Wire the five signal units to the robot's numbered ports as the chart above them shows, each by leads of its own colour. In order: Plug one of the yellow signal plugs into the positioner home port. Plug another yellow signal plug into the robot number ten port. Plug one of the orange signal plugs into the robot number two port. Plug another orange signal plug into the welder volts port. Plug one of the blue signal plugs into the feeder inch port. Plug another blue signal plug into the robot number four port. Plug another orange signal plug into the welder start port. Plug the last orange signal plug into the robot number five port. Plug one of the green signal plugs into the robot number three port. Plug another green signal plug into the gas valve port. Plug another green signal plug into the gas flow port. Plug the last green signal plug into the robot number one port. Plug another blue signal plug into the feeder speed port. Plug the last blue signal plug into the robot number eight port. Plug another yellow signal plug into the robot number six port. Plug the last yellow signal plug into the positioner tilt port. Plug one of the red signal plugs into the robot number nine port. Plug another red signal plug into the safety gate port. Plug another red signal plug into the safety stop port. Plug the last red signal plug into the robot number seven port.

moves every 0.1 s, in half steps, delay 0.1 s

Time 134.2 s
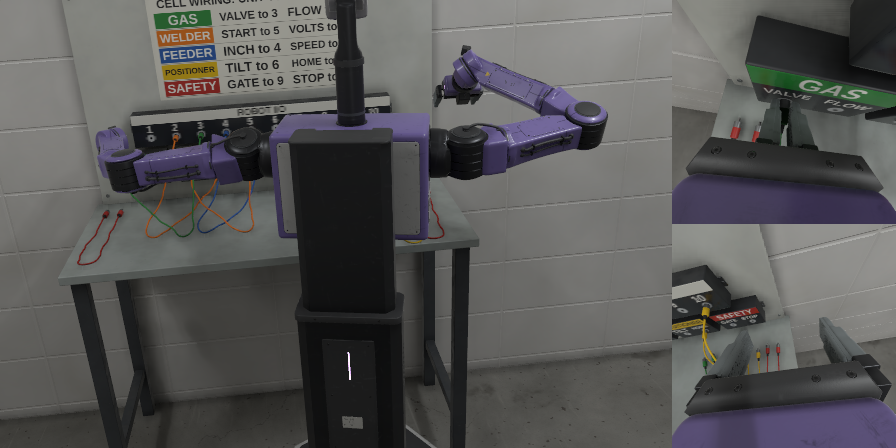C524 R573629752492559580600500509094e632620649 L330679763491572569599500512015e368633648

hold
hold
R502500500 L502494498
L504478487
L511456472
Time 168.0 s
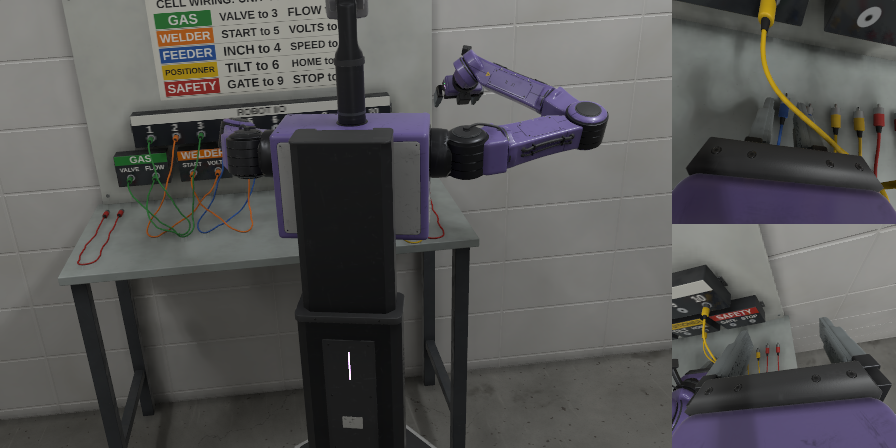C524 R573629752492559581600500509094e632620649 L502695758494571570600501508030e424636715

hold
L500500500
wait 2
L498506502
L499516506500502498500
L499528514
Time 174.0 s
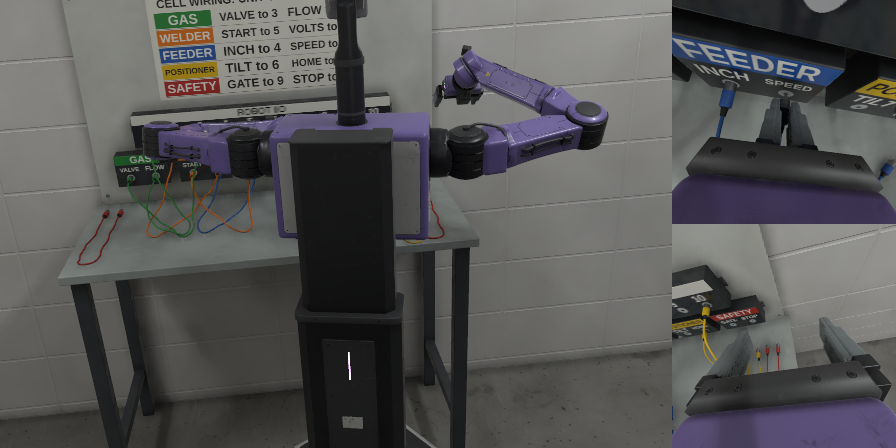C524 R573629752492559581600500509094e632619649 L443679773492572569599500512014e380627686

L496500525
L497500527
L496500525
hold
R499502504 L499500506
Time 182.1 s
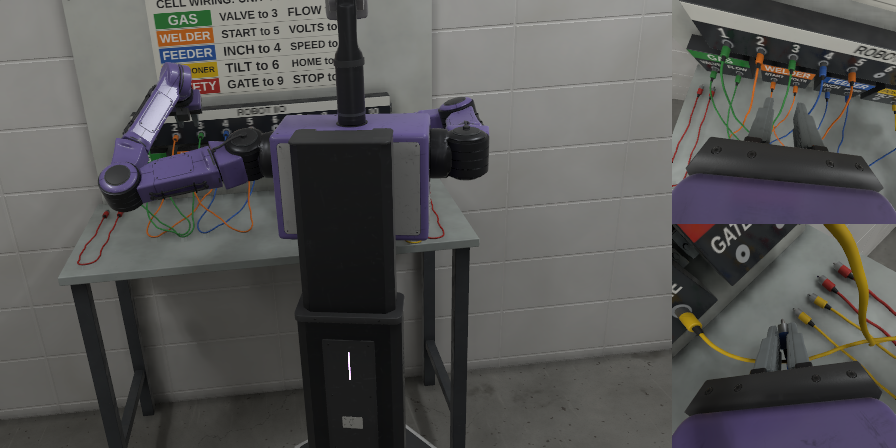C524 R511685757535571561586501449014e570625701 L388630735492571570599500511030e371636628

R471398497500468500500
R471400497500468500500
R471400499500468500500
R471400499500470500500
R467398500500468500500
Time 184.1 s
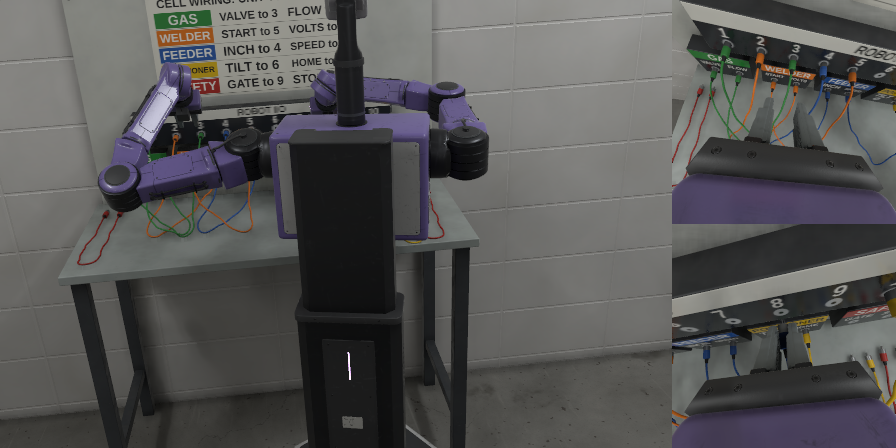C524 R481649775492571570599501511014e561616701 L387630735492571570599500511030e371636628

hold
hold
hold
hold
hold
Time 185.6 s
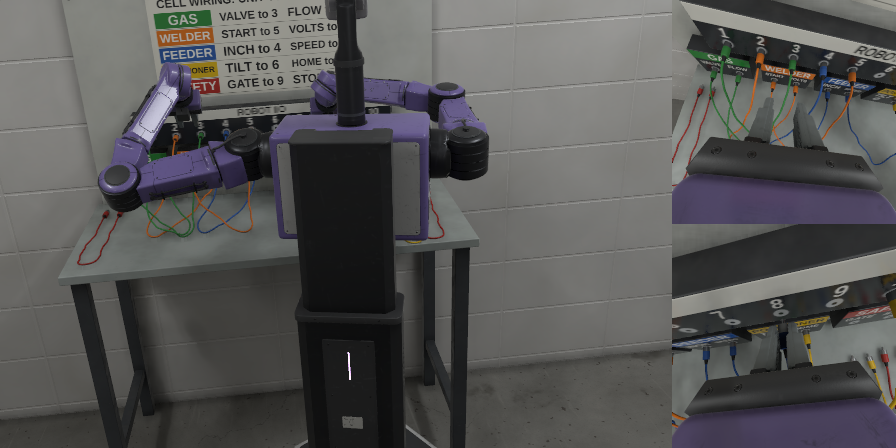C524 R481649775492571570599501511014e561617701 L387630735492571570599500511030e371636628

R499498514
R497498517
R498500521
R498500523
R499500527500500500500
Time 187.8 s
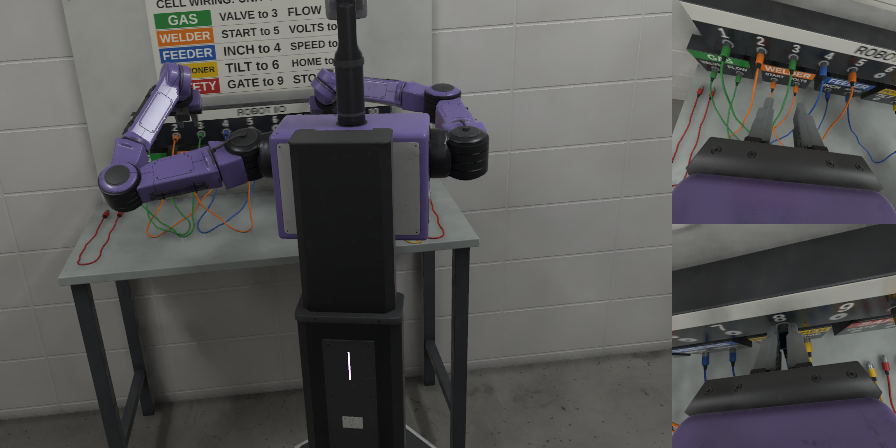C524 R480649779491571570599500513017e559617701 L387630735492571570599500511030e371636628

hold
hold
R501490494 L511500502
R503476483 L527500505
R506458466e518480499 L557500510
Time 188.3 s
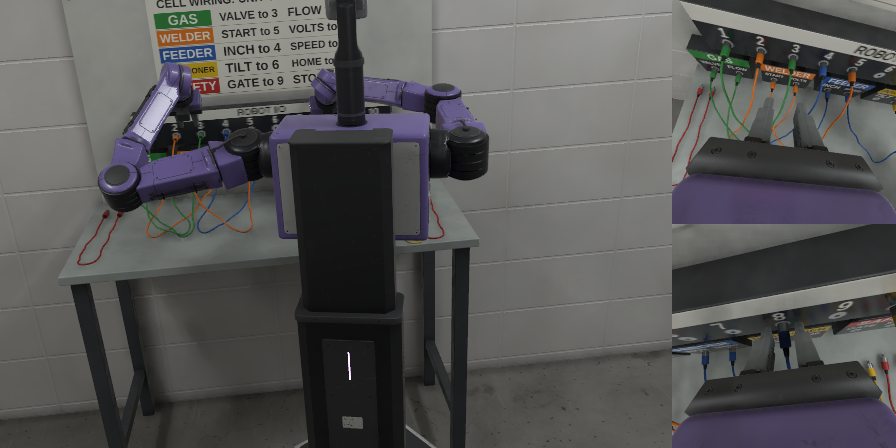C524 R480648778491571570599500513030e559616701 L389630735492571570599500511030e370635628

R509444450 L590500516
R522444443 L620500521
R544454449 L637502524
R576470460 L643502525
R608478470 L647504526
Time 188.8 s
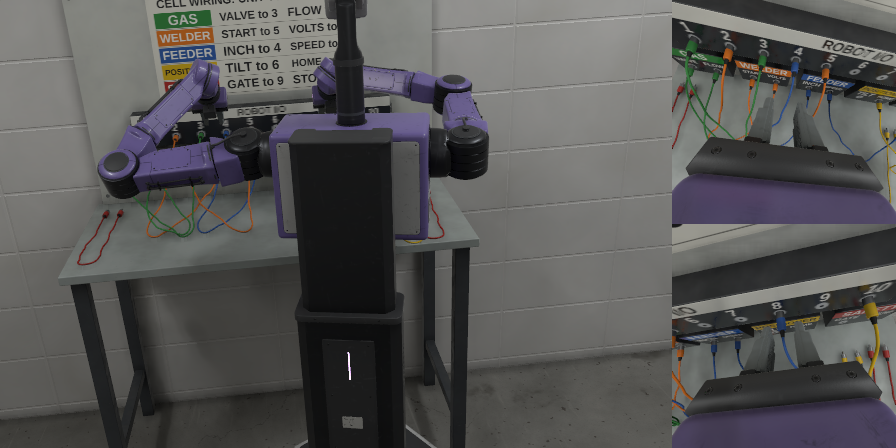C524 R484639769491571570599500513030e565612700 L407630738492571570599500511030e369631637

R632484476 L647502526
R647486479 L649502526
R653488480 L647502524
R655490482 L647502524
R656490484498502498500 L645502524e570450650
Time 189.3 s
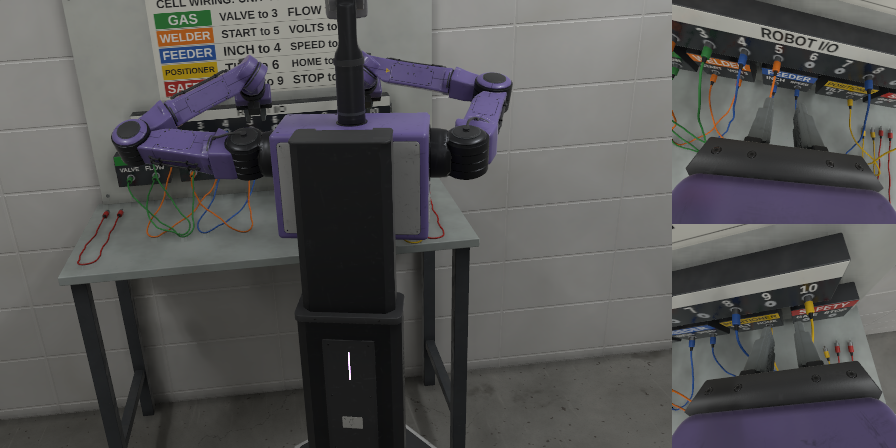C524 R513635764491570570599500513030e594611693 L439631744492571570599500511030e372619669

R656490484 L647500524502498500500e584454647
R658490483 L647502524
R658490483e601524416 L649502524
R658490483500502500500e595528409 L647502524
R658490483 L647502524
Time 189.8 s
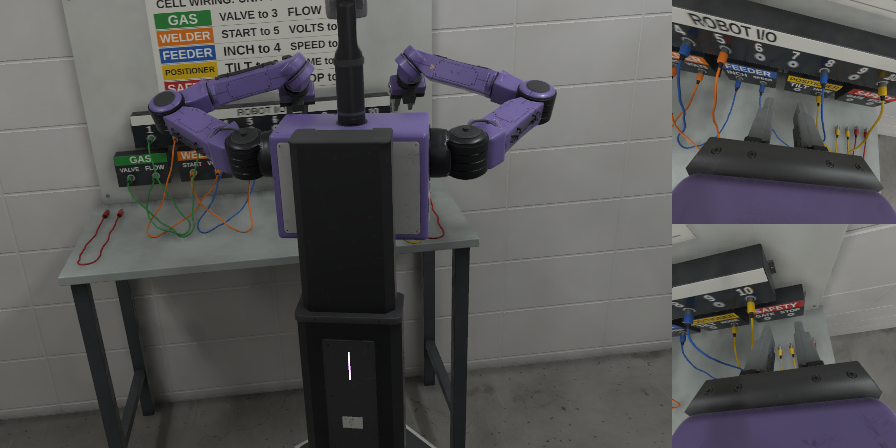C524 R540634762492571570599500512030e612614681 L465632749491571570599500513030e387611692

R656490484 L647502524
R656490484 L647502524
R654488484 L645502524
R652488484 L645500526
R636490485 L638502523
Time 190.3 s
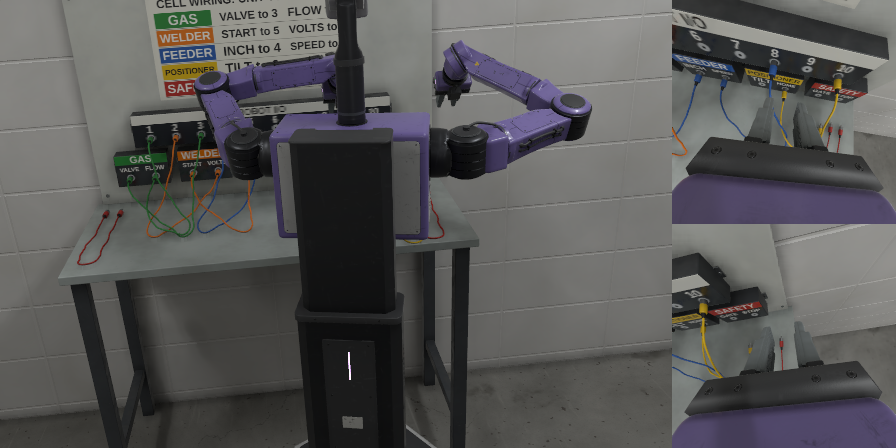C524 R571631759492571570599500511030e627618662 L494632754490571570599501513030e413604709

R610492488 L626506522
R575494490 L609512519
R540496495 L593518518500500498500
L580528516
L570538516
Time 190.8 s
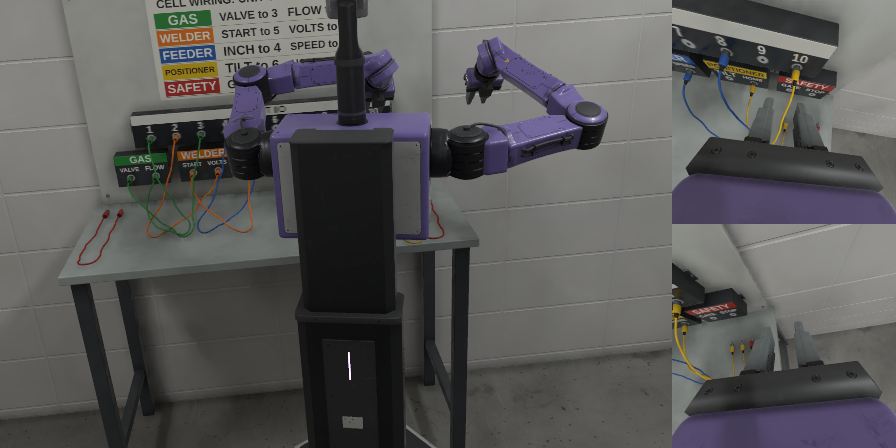C524 R589630757492571570599500511030e632619649 L517634757490571570599501513030e437602714

L561550513
L551560511
R500500500 L538570509
L526578507
L517592505
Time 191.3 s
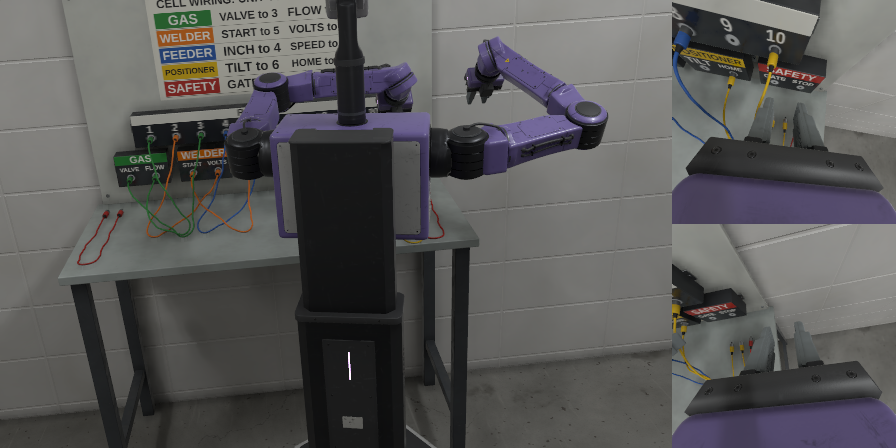C524 R589630757492571570599500511030e632619649 L528645759490571570599500513030e449608715

L511610502e510570510
Re500508502 L504626501
L502638500
L500644500
L500644500
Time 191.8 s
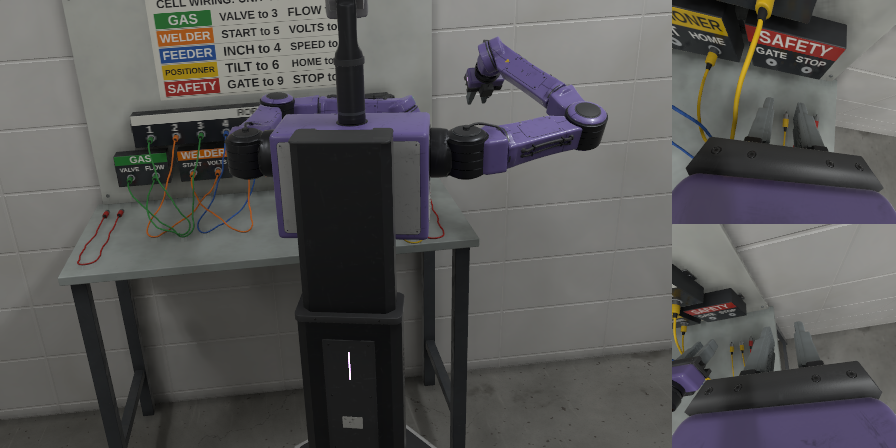C524 R589630757492571570599500511030e632620649 L530668760491571570599500513030e452621717

L496632499
L489612498
L481586495
L471560495
L471536495
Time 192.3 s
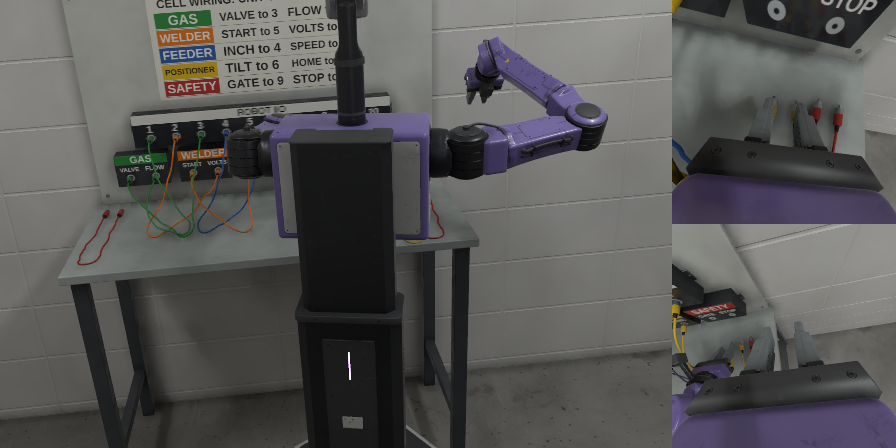C524 R589630757492571570599500511030e632620650 L529691760491571570599500513030e452635716

L477518496
hold
hold
L500500500
hold
hold
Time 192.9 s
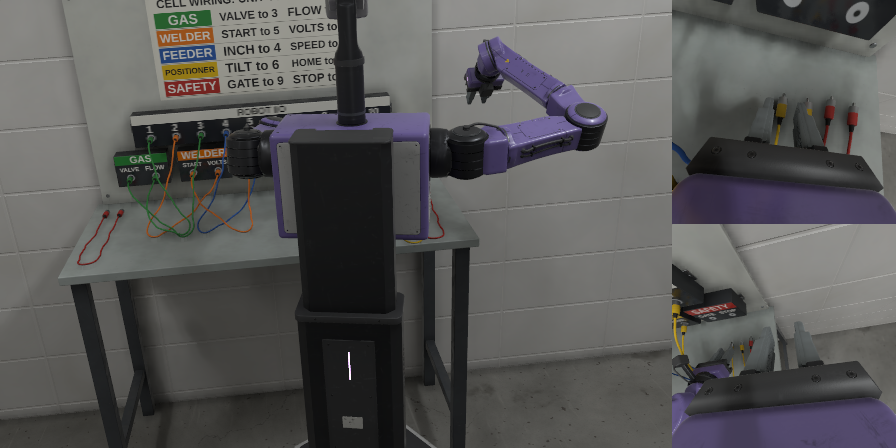C524 R589630757492571570599500511030e632620650 L525695759491571570599500513030e448637717

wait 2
L498506502
L499514506500502500500
L496528513
L495538519500504500500
L495538519
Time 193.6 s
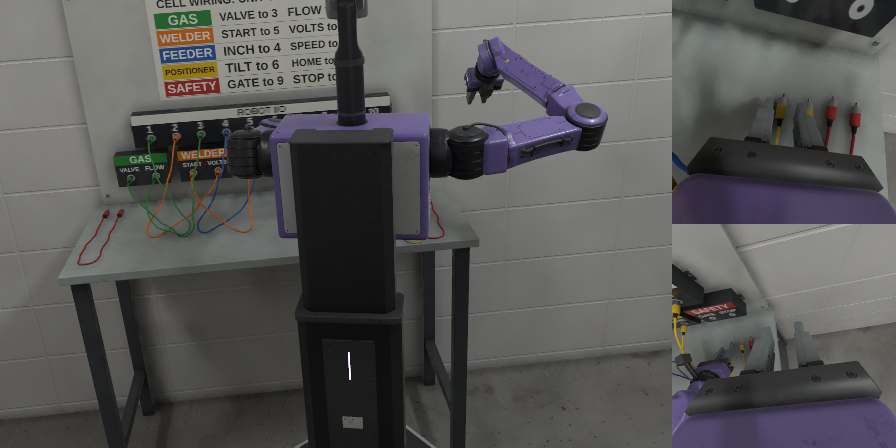C524 R589630757492571570599500511030e632620650 L525698761491571570599500512030e448639716

L497532515
hold
L499510504
L500502502
L500500502500502500470
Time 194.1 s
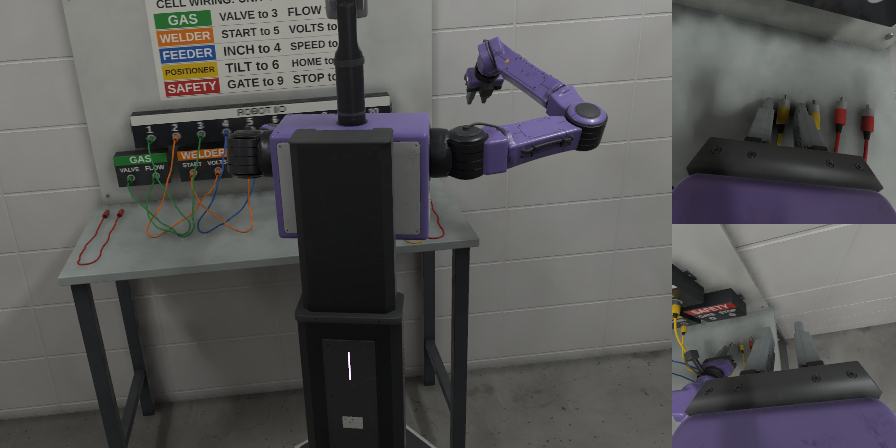C524 R589630757492571570599500511030e632620650 L524702763492571570599500511030e448642716

L500500500
hold
hold
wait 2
L501482492
L503466483
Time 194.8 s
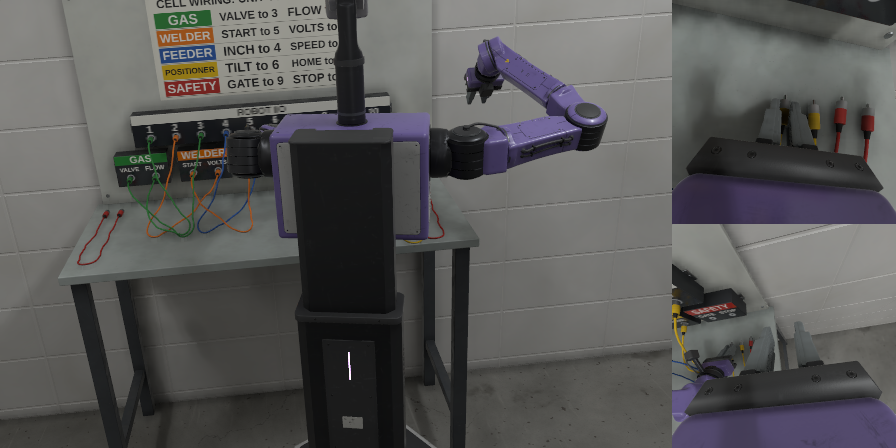C524 R589630757492571570599500511030e632620650 L525702763493571570599500510014e448641716

L514450479500498500500
L525444481500496500500
L532438486
L529428493500496500500
L519404492
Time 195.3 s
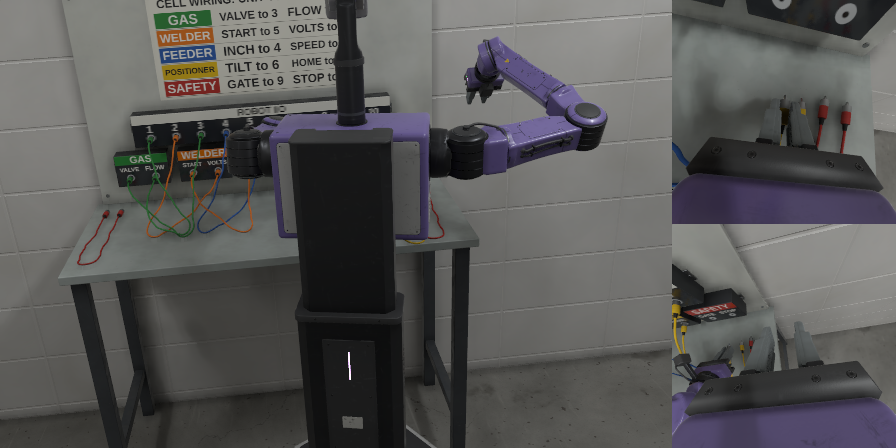C524 R589630757492571570599500511030e632620650 L528692760492571570599500512014e450637716

L510380490
L504362487
L502356487
L498362488
L494374489
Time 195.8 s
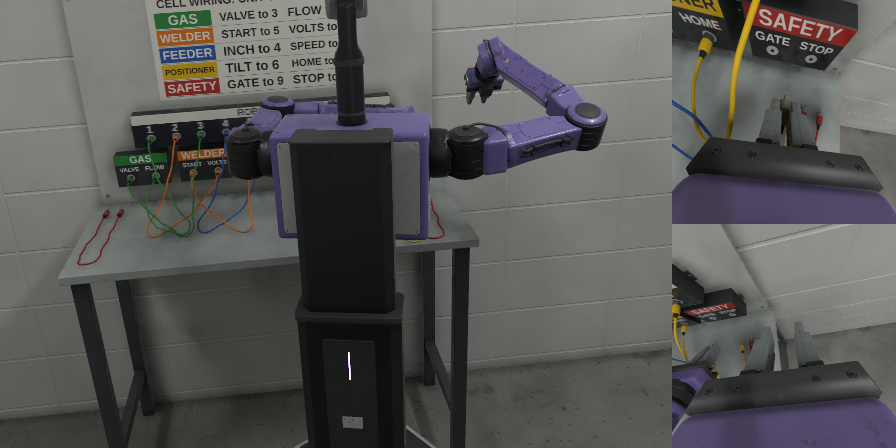C524 R589630757492571570599500511030e632620650 L530665758491571570599500512014e451620717

L486394488
L477408488
L463422488
L449430489
L439444489
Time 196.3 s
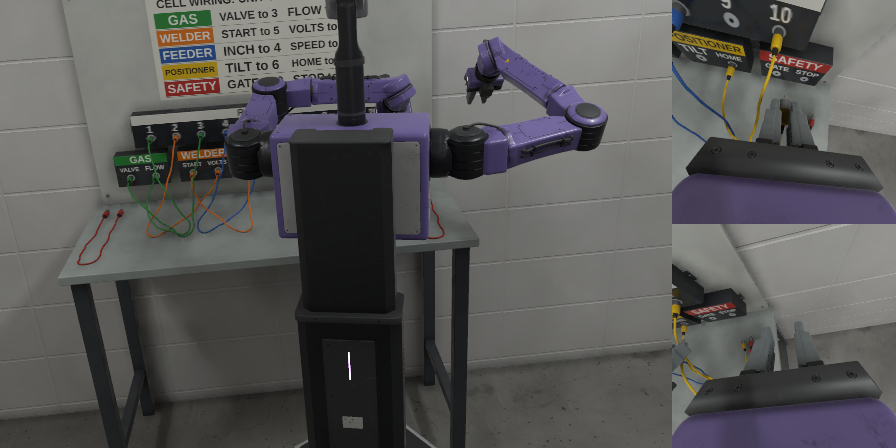C524 R589630757492571570599500511030e632620650 L526648755491571570599500512014e448610716

L429456489e432480496
L417468489
L404478487
L386488486500500500500
L369494485
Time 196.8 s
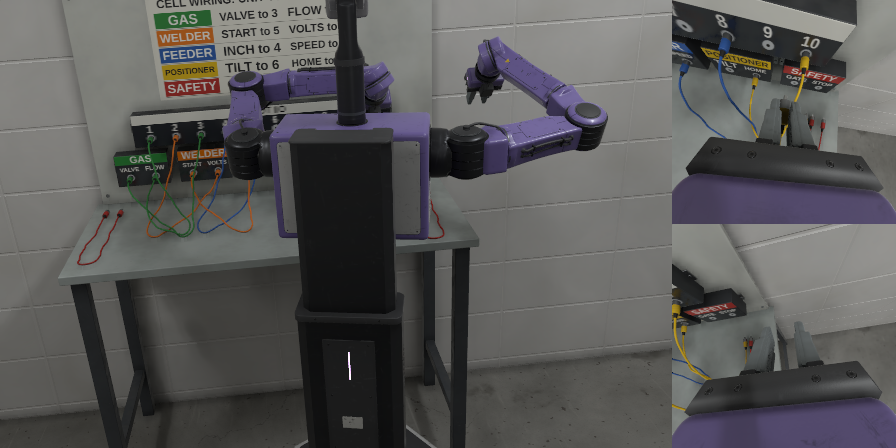C524 R589630757492571570599500511030e632620650 L509640753492570570599500512014e429606714

L355500484
L348500483
L345502484498500502500
L345502484
L349502485
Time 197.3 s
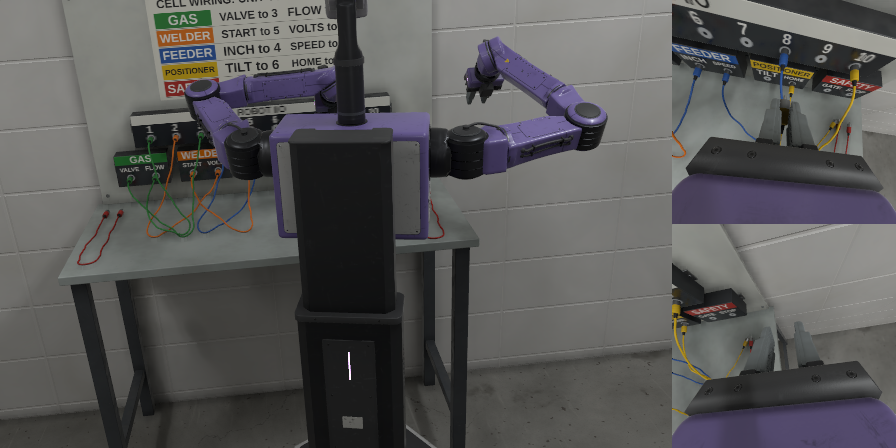C524 R589630757492571570599500511030e632620650 L480640750492571570599500511014e401609704

L353502486500500500500
L364504492
L376506502
L397508513
L417510525
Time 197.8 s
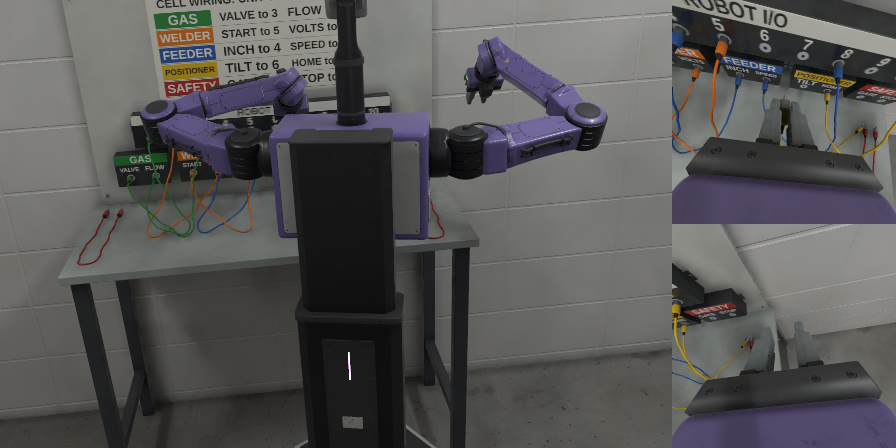C524 R589630757492571570599500511030e632620650 L454641749493571571599499511014e379617684

L440512537
L457516555
L472524578e502520510
L479532595e513516526
L486538592e518518533
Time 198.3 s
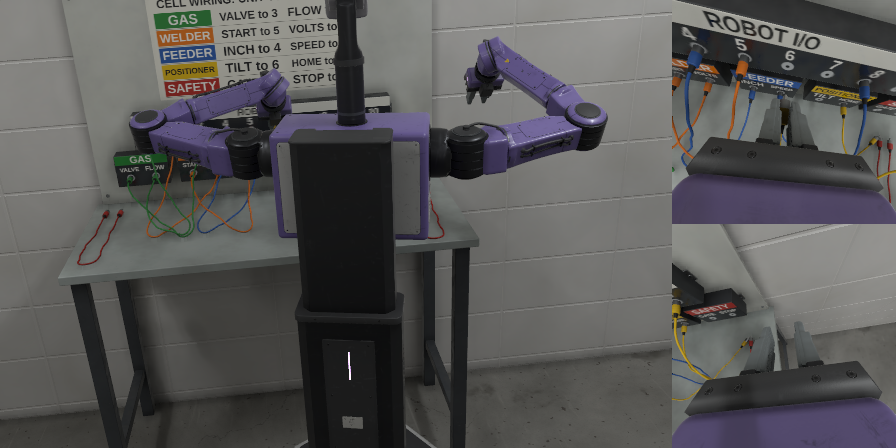C524 R589630756492571570599500511030e632620650 L445644759492571570599500511014e377619679

L490536577e515514528
L495526548e511508518
hold
hold
hold
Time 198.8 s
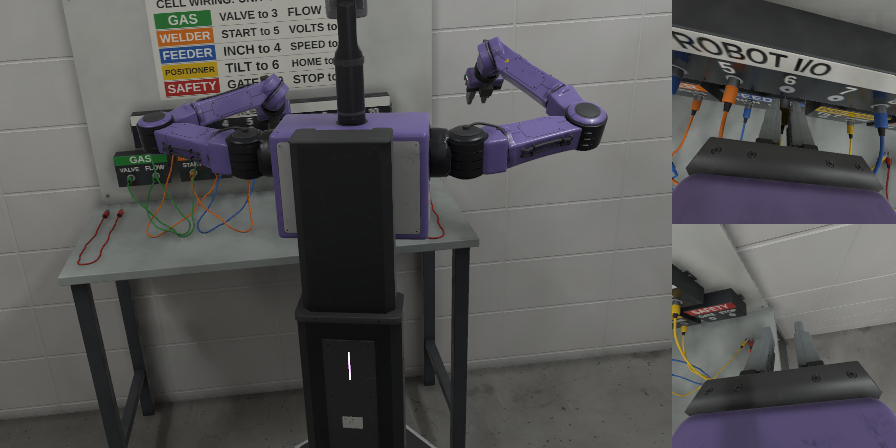C524 R589630757492571570599500511030e632620650 L443649771492571570599500511014e379622684

hold
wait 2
L501498504498502500500
L502498510498504500500
L501498514
L499500518
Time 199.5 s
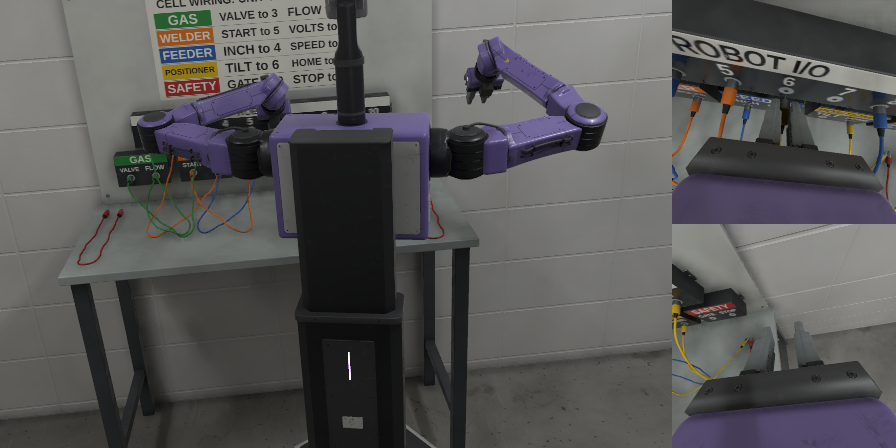C524 R589630757492571570599500511030e632620650 L443649772493571570599500510014e380622684

L497500519
L498500521
L498500525
L497500527
L498500525
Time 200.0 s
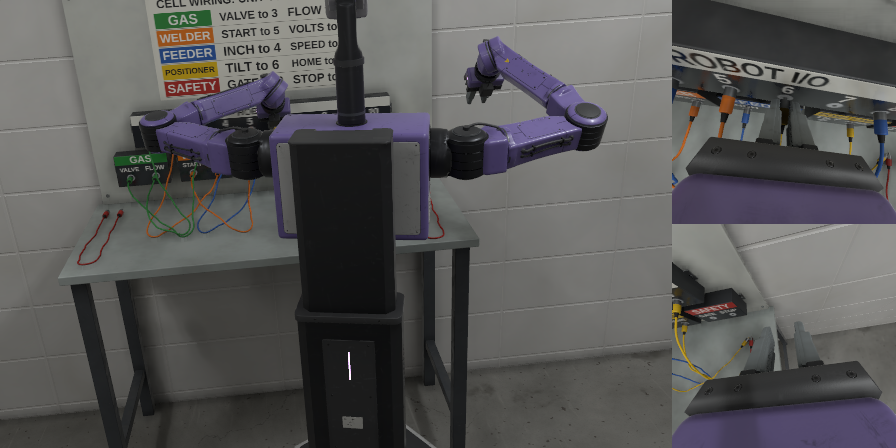C524 R589630756492571570599500511030e632620650 L443649774493572569600500510014e381621686

hold
L499502508
L501500496
hold
L501500496
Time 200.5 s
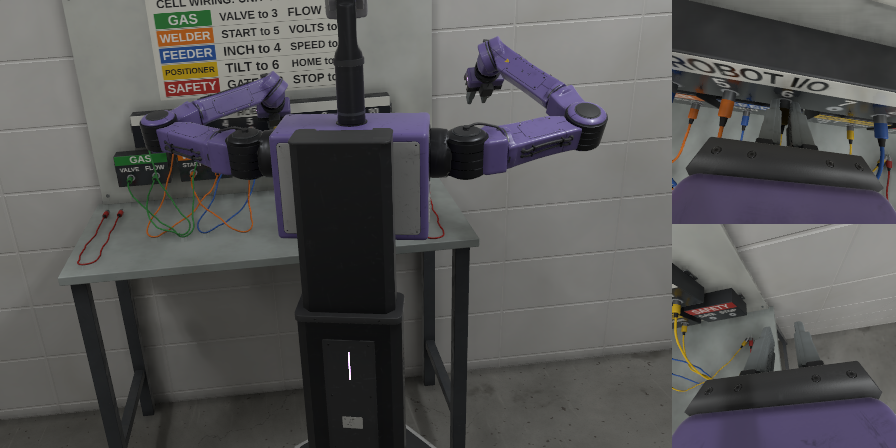C524 R589630757492571570599500511030e632620650 L443649775493571570600500510014e381621686

hold
hold
R500500500 L501500496
hold
L501500496500500500516
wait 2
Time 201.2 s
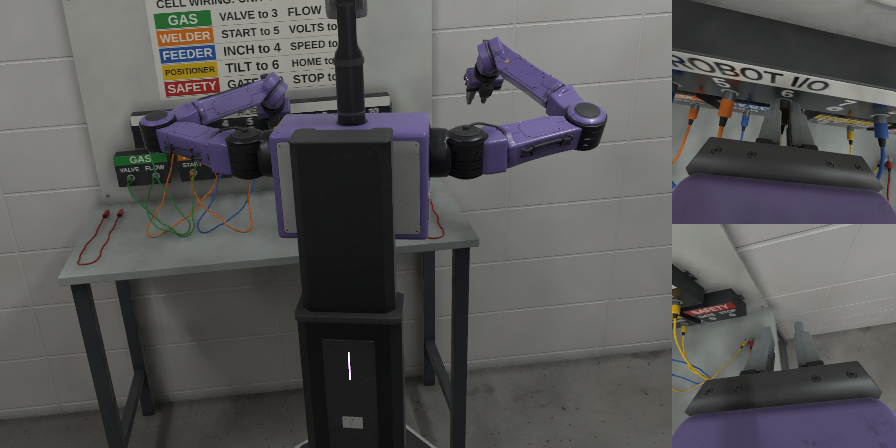C524 R589630757492571570599500511030e632620650 L443649775493571570600500510030e380622686

hold
R494500501500504500500 L501494496
R480500504500510500500 L501480486
R462504505500516500500 L499468472
R446512506502522500500 L492460459
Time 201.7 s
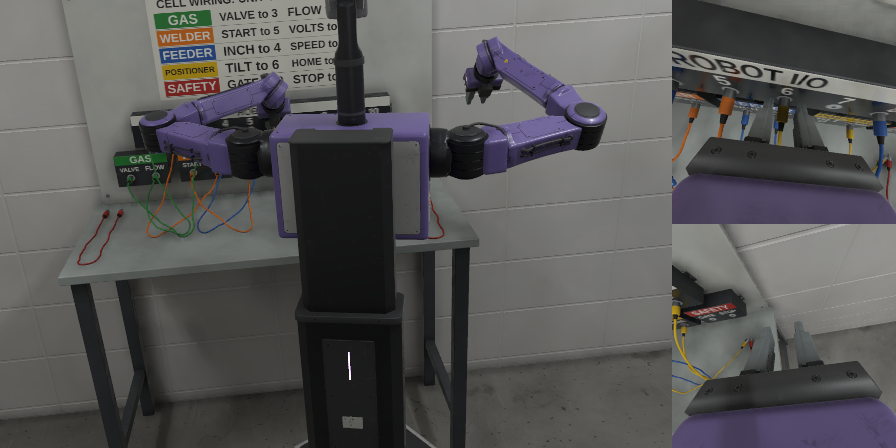C524 R588630757494571570600500508030e631620652 L443648773493571570600500510030e380621685

R438522507500524500500 L476464447
R435534510500526500500 L457476435
R439546509500524500500 L440486428
R443556509500524500500 L429492424
R446568506500522500500 L423490427
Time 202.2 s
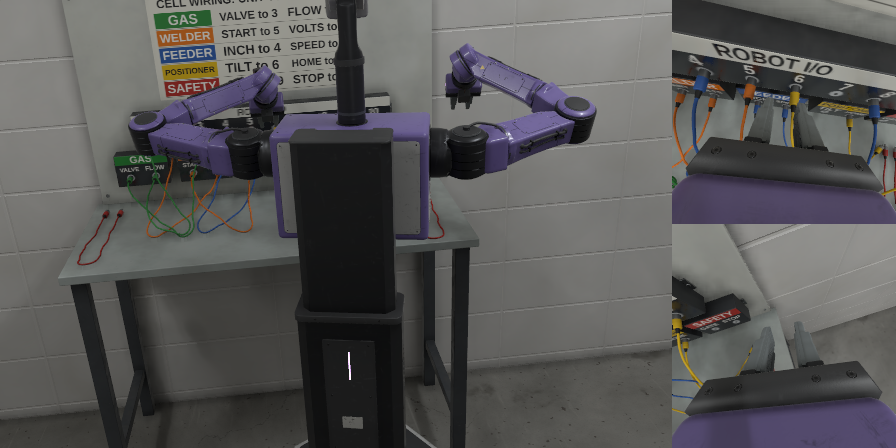C524 R576636759505571570600500492030e627619661 L437642762493571570600500510030e373621672

R450580507502520500500 L423484435
R452598507502520500500 L419478444
R452616507500518500500 L412468453
R452626507500520500500 L405464460
R450632505500520500500e463546552 L400458463
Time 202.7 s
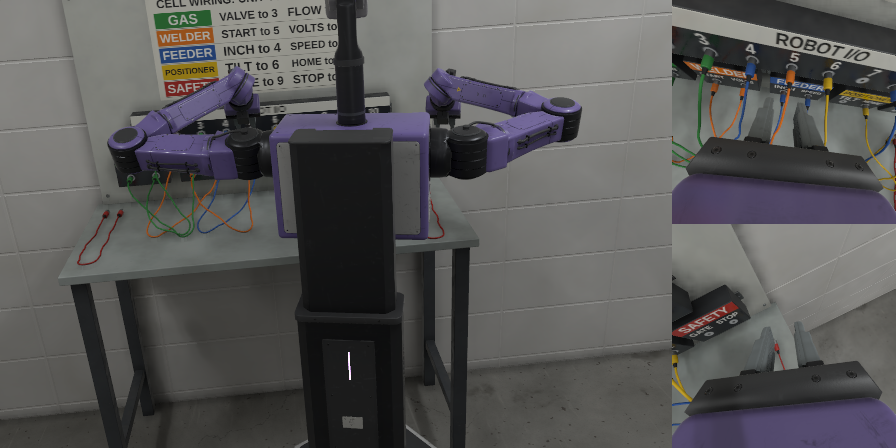C524 R566654760515571569598500478030e622623671 L421638750493571570600500510030e368625652

R448628505500520500500e452550558 L397462462
R448622505500520500500 L397466458
R448608505500520500500 L398474452
R448594505500522500500 L397482446
R444580506502522500500 L405490448e514524422
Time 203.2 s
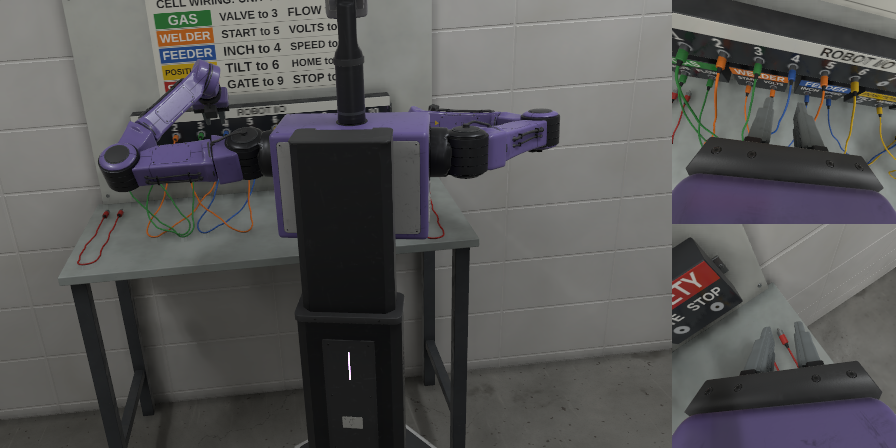C524 R556678762525571566594500465030e612632682 L401631742493571570600500510030e369630635

R438566507502524500500 L421494456e514518434
R430558509500526500500 L446498469
R427550513500526500500
R430542517500522500500 L488500492
R440534519
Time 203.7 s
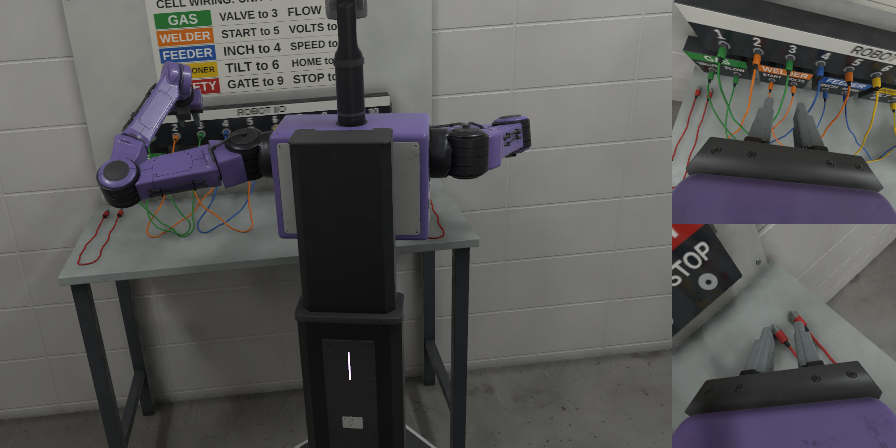C524 R544691764536571561586500449030e595637693 L388630735493571570600500510030e371633626

R456522516
R476512511500502500500
hold
hold
hold
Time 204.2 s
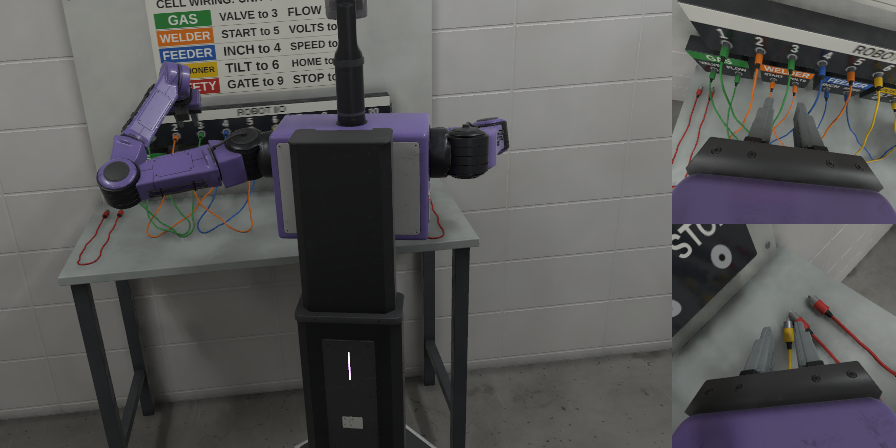C524 R537695766539571559584500445030e588639696 L388630735493571570600500510030e371633626

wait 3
R500500500500498500500
R500502502500494500500
R500506502500486502500
R503510504500482502500
R505522507500482500500
R508532513500484500500
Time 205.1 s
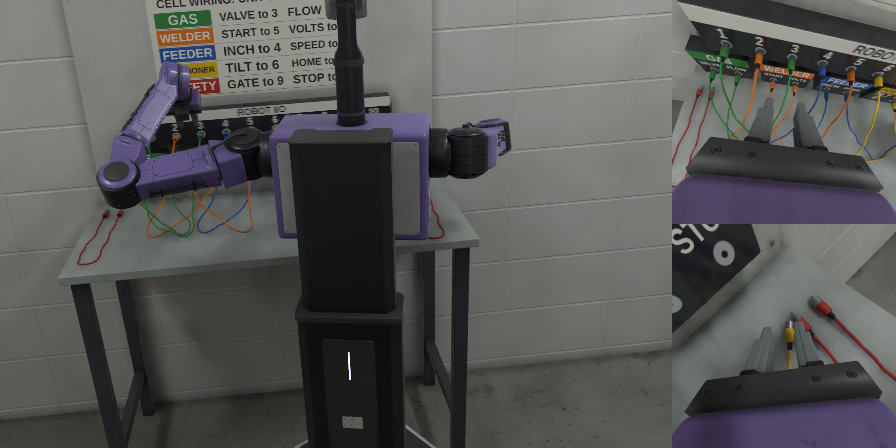C524 R537696767534571562587500451030e591640694 L388630735493571570600500510030e371633626

R511538514
R509534515
R506524509
L500500500
hold
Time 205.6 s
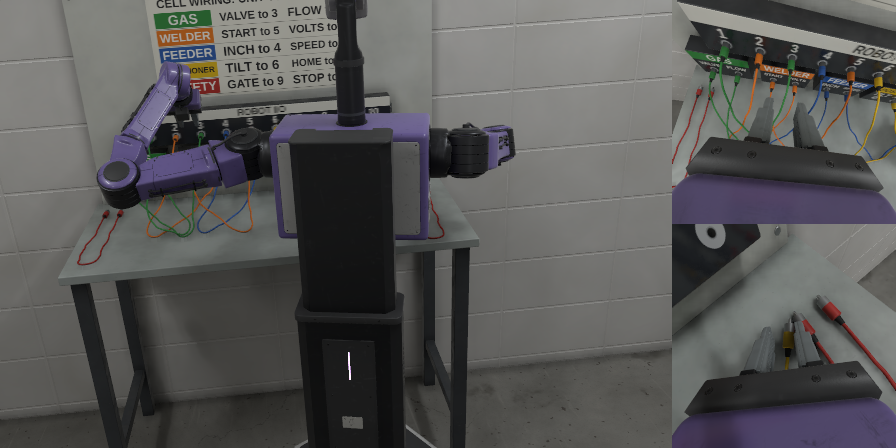C524 R538702769531571564590500456030e592643693 L388630735493571570600500510030e371633626

R500500500500500500470
hold
hold
hold
hold
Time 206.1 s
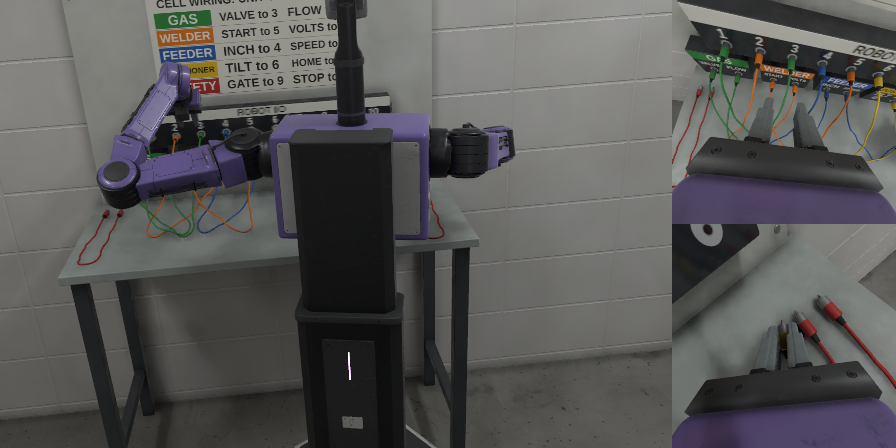C524 R538702769531571564590500456015e592643693 L388630735493571570600500510030e371633626

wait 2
R497484492
R493468485
R496454478500504500500
R503450473500512500500
R513456473500518500500
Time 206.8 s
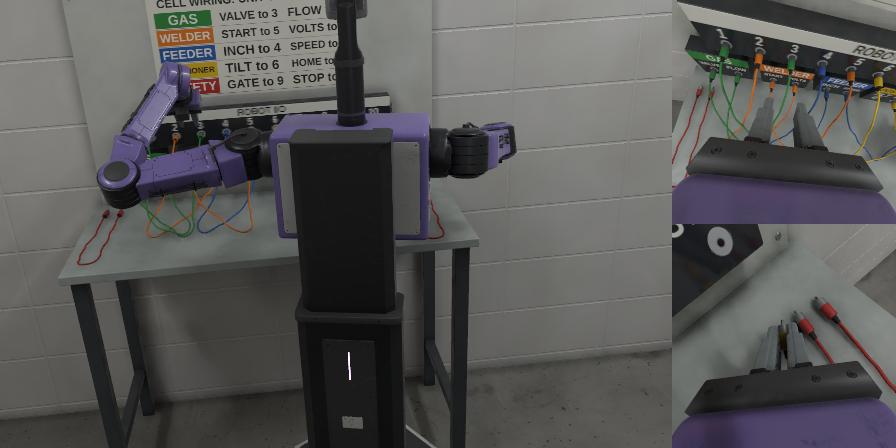C524 R538696767532571563589500455015e593640693 L388630735493571570600500510030e371633626

R520458474500520500500
R522448474500518500500
R517432470
R512416467
R508408466
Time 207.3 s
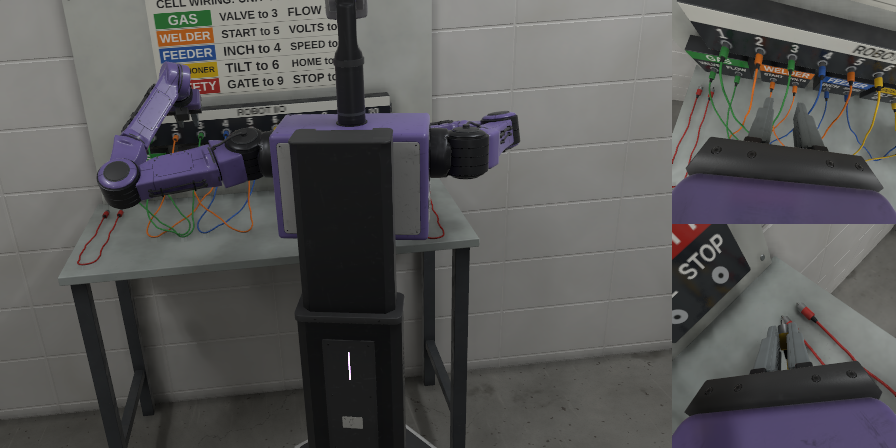C524 R541687762537571560584501447015e595634693 L388630735493571570600500510030e371633626

R504402465e519448492
R502402465
R500404465
R496406468
R488412470498496498500
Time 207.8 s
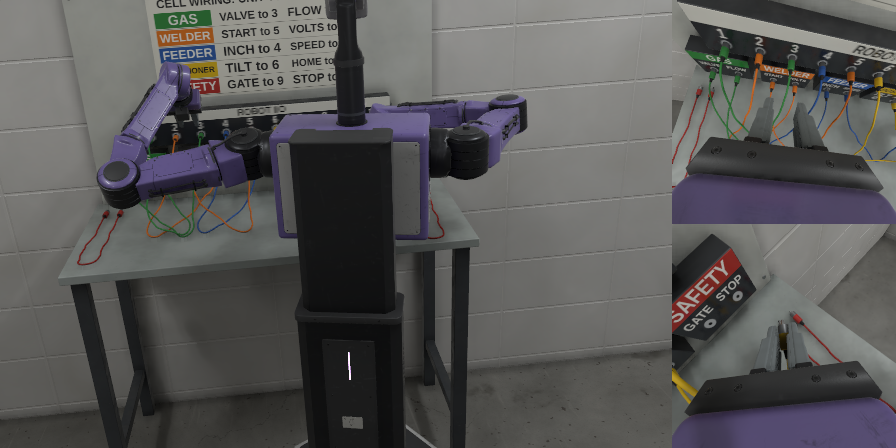C524 R541666754538571560584501446015e599622692 L388630735493571570600500510030e371633626

R478420471498494498500
R467428474500490500500
R453436474500486500500
R443446478500482500500
R431458480500480500500
